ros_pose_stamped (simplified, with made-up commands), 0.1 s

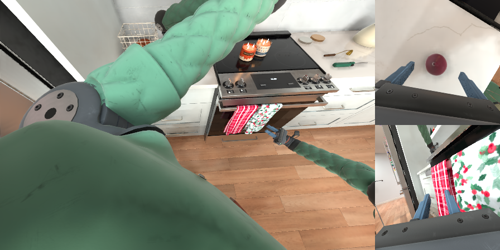R 800 -94 723, -17 96 21, 98 18 0, 35. L 705 646 1014, 36 -10 -93, -44 -90 -8, 110. Camera 117 44 1489, 38 34 -86, 66 -75 -1
right_pose: {position: {x: 0.7995, y: -0.0943, z: 0.7228}, orientation: {x: -0.403, y: -0.483, z: -0.498, w: 0.597}}
right_gripper: {position: 0.0350}
left_pose: {position: {x: 0.7049, y: 0.6457, z: 1.0137}, orientation: {x: 0.955, y: -0.228, z: 0.190, w: 0.006}}
left_gripper: {position: 0.1100}

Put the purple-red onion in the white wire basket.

right_pose: {position: {x: 0.7997, y: -0.0940, z: 0.7226}, orientation: {x: -0.404, y: -0.483, z: -0.497, w: 0.597}}
left_pose: {position: {x: 0.7100, y: 0.6455, z: 0.9747}, orientation: {x: 0.955, y: -0.228, z: 0.191, w: 0.005}}
